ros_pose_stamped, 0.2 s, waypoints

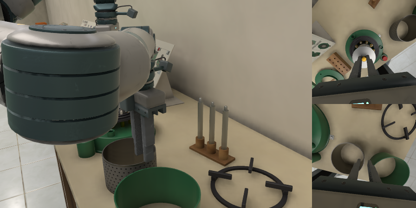R 442 -292 916, 0 0 -100, 33 -94 0, 28. L 425 50 1021, 0 0 -100, -35 -94 0, 18. Base. Camera 321 -879 1274, 24 90 -37, 96 -28 -5
right_pose: {position: {x: 0.4416, y: -0.2920, z: 0.9160}, orientation: {x: 0.985, y: 0.170, z: 0.000, w: 0.001}}
right_gripper: {position: 0.0283}
left_pose: {position: {x: 0.4247, y: 0.0504, z: 1.0207}, orientation: {x: 0.984, y: -0.175, z: -0.002, w: 0.001}}
left_gripper: {position: 0.0185}
base: {forward: 0.0000, left: 0.0000, turn_left: 0.000}

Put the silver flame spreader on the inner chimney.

left_pose: {position: {x: 0.4238, y: 0.0488, z: 1.0100}, orientation: {x: 0.984, y: -0.176, z: -0.001, w: 0.001}}
left_gripper: {position: 0.0117}
base: {forward: 0.0000, left: -0.0001, turn_left: 0.000}
